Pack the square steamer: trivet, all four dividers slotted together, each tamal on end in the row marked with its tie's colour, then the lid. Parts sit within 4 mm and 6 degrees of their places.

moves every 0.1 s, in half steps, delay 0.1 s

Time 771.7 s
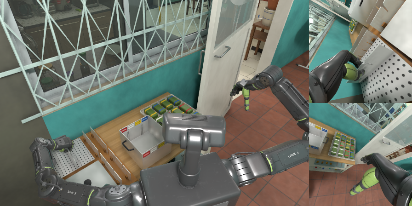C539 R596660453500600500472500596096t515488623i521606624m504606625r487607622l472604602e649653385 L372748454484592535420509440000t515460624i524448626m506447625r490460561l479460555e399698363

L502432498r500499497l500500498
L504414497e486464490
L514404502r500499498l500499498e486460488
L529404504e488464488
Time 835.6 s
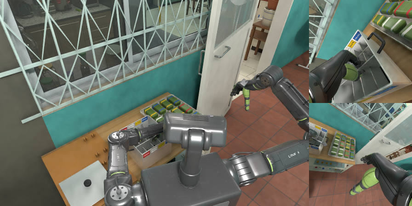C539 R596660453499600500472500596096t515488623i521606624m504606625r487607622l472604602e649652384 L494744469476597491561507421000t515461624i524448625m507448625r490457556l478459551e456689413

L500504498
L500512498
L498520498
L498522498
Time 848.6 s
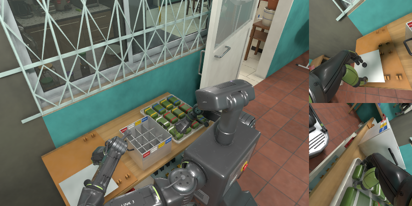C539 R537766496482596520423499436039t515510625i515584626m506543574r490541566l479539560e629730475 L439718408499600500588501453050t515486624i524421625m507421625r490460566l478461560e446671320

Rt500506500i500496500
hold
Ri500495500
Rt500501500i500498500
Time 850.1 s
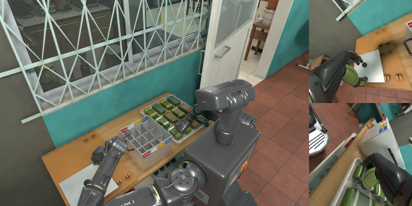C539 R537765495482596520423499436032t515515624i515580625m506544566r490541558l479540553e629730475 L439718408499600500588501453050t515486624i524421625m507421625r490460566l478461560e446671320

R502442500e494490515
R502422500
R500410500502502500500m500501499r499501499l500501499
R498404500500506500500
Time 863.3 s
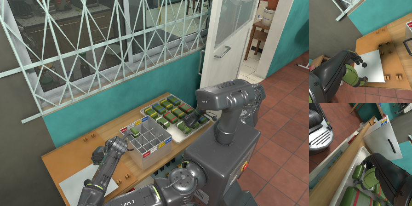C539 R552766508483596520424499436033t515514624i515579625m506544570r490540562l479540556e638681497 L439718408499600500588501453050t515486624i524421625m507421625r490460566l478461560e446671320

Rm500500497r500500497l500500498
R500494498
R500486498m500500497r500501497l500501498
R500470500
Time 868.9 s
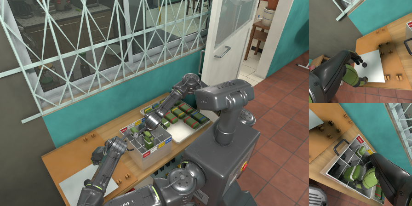C539 R488730455524597503437513577033t515514624i515579625m506545562r490542556l478541551e545660489 L439718408499600500588501453050t515486624i524421625m507421625r490460566l478461560e446671320

R502542500
R502528500
R502516500
R502510500t500506500i501494500
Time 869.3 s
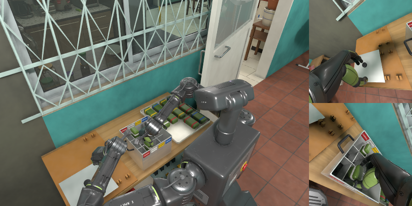C539 R488739455523597503437512577033t515514624i515579625m506545562r490542556l478541551e543666489 L439718408499600501588501453050t515486624i524421625m507421625r490460566l478461560e446671320

Rt500502500i500498500
Rt500499500i500501500
Rt500497500i500503500
Ri500503500
hold
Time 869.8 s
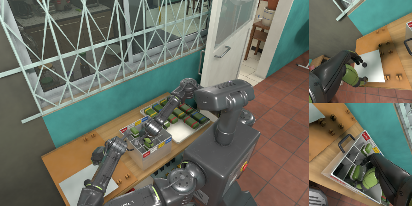C539 R488740455523597503437512577036t515512624i515581625m506545562r490542556l478541551e543667489 L439718408499600501588501453050t515486624i524421625m507421625r490460566l478461560e446671320

hold
hold
R504496499
R504492499t500499500
R504488499
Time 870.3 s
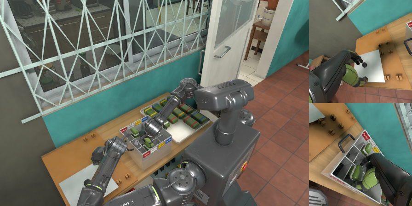C539 R488740455523597503437512577038t515511624i515582625m506545562r490542556l478541551e543667489 L439718408499600501588501453050t515486624i524421625m507421625r490460566l478461560e446671320

R502482502
R502470502
R505460505500498500500
R510454515500492500500t500501500m500499503r500499502l500499501
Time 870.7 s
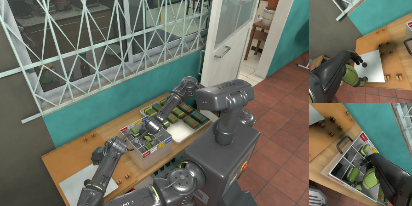C539 R488735455523597504437512576039t515509624i515582625m506545562r490542556l478541551e543665489 L439718408499600501588501453050t515486624i524421625m507421625r490460566l478461560e446671320

R516456528500484500500i500501500m500499507r501497503l501497503e538468525
R523466543500476502500m500499508r500499506l501498505e558472538
R531478558500470502500m500500506r500499504e574486545
R534488566500466502500m500500505r500500503l500500503e586492548
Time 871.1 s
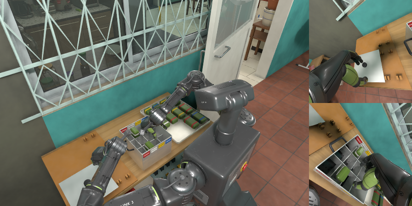C539 R491727463521598507426511567038t515510625i515583625m506543570r490540561l479539555e551659494 L439718408499600501588501453050t515486624i524421625m507421625r490460566l478461560e446671320

R535494568501464504500r500500502
R535496568503464504500r500500502l500500502
R537498569503464504500m500500501r500500502
R537498569502464502500r500500502l501500502
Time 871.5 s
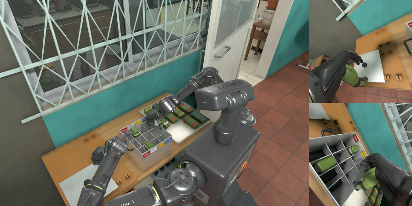C539 R498726478516598513411508545038t515510625i515583625m506543574r490540563l478539558e571659504 L439718408499600501588501453050t515486624i524421625m507421625r490460566l478461560e446671320

R537498569502464502500r500500502
R535498570503464504500e593508510
R535498570503464504500e590508504
R537496569502464502500e583508499
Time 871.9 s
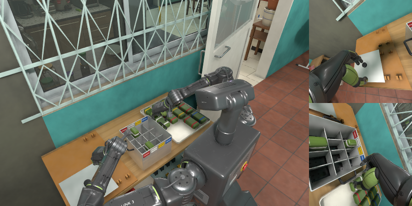C539 R505726493508598518402505520038t515510625i515583625m506543574r490540566l479539559e592661508 L439718408499600501588501453050t515486624i524421625m507421625r490460566l478461560e446671320

R537498567502464502500e570508495
R534502564502464502500
R531510560502462502500
R526524551503462504500
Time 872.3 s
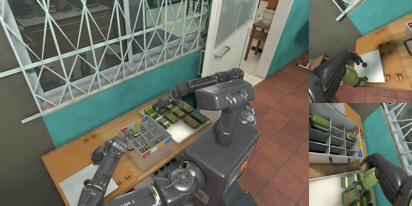C539 R512726508501598521400503493038t515510625i515583625m506543574r490540566l479539559e608663508 L439718408499600501588501453050t515486624i524421625m507421625r490460566l478461560e446671320

R520540539503462504500
R516554526502462502500
R513564516502462502500
R510570513505462503500
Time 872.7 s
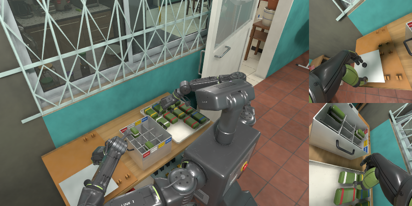C539 R515736516493597522406500466038t515510625i515583625m506543574r490540566l479539559e613669507 L439718408499600500588501453050t515486624i524421625m507421625r490460566l478461560e446671320

R510570513505462503500
R510566513503466504500
R508558511503470504500
R505542507502478502500
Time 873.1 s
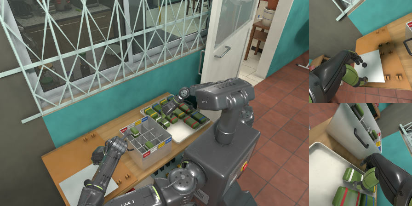C539 R517751519485597521417499444038t515510625i515583625m506543574r490540566l479539559e611678508 L439718408499600500588501453050t515486624i524421625m507421625r490460566l478461560e446671320

R503526504500486500500e484510502
R502510500500492500500e490504502
Re496502501
hold
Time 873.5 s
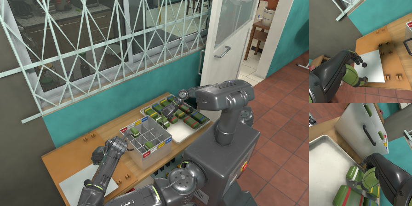C539 R517756520482596520423499436038t515510625i515583625m506543574r490540566l479539559e608682508 L439718408499600500588501453050t515486624i524421625m507421625r490460566l478461560e446672320

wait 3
R500498498
hold
R500498498
hold
hold
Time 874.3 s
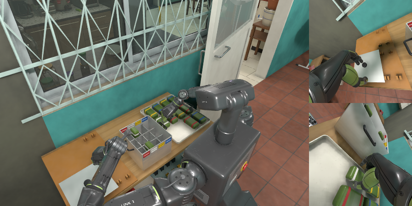C539 R517757520482596520423499436038t515510625i515583625m506543574r490540566l479539559e608682508 L439718408499600500588501453050t515486624i524421625m507421625r490460566l478461560e446671320

hold
R500504498
R500512498
R500522498
R500528500
R500530498
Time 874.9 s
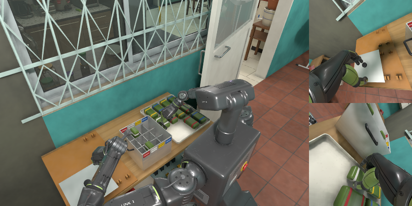C539 R517759520483596520423499436038t515510625i515583625m506543574r490540566l479539559e607683508 L439718408499600500588501453050t515486624i524421625m507421625r490460566l478461560e446671320

R500526498
R502520500
R502512500
hold
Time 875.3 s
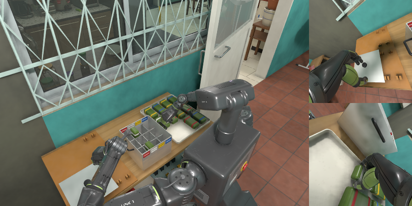C539 R516765520483596520423499436038t515510625i515583625m506543574r490540566l479539559e606687508 L439718408499600500588501453050t515486624i524421625m507421625r490460566l478461560e446671320

hold
Rt501504500i500495500
hold
Rt500504500i500495500
Rt500501500i500498500
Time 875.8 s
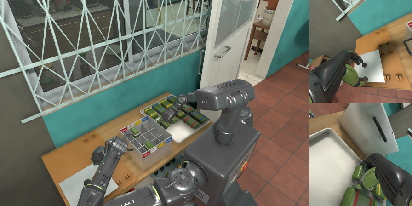C539 R517766520483596520423499436035t515512625i515580625m506543574r490540566l479539559e606687508 L439718408499600500588501453050t515486624i524421625m507421625r490460566l478461560e446671320

Rt500506500i500494500m500500498r500500499l500500499
Rt501509499i501492499m500500497r500500497l500500497
Rm500500497l501500497
Rt501509499i501491499m500500497r500500497
Rt500509499m500500497r500500497l501501497
Rm500500497
